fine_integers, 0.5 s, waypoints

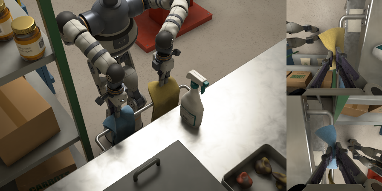R 449 -275 954, -6 -5 -100, -100 0 6, 8. L 433 -23 965, -3 0 -100, 100 0 -3, 7. Camera 1198 -656 2027, -53 37 -76, 60 80 -3
44890,-27473,95372,21682,-21634,-25,844,43318,-2263,96514,-21990,-22097,338,677

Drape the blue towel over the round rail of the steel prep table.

41065,-27463,89538,21623,-21565,-204,463,40851,-2283,88519,-21800,-21917,791,415
